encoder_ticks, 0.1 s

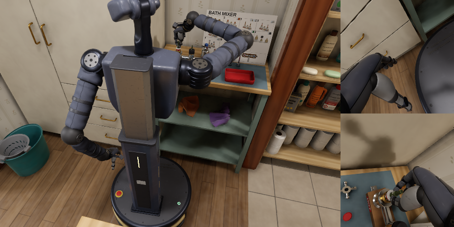R joints 98 39 -89 100 83 -60 23, 573 -77 993, 0 0 -100, 76 65 0, 3, tips 15 33 124, 16 58 125, 7 44 67, -10 40 59, -21 41 54. L joints -46 13 -13 74 52 14 -36, 68 242 409, 0 0 -100, -100 0 0, 96, tips 15 12 123, 21 -106 124, 4 -106 125, -13 -107 122, -28 -104 102. Torso joints 625. Base. Camera -770 -228 1673, 72 10 -68, 16 -99 1
3159,2494,1032,3184,2992,1370,2314,3,15,33,124,16,58,125,7,44,67,-10,40,59,-21,41,54,1519,2200,1901,2895,2637,2212,1637,96,15,12,123,21,-106,124,4,-106,125,-13,-107,122,-28,-104,102,625,0,0,2048

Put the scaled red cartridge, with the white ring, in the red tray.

3176,2491,1047,3176,3013,1348,2306,0,15,40,122,17,52,123,6,44,66,-10,41,58,-21,41,53,1520,2201,1901,2895,2637,2213,1637,96,15,12,123,21,-106,124,4,-106,125,-13,-107,122,-28,-104,102,626,0,0,2048
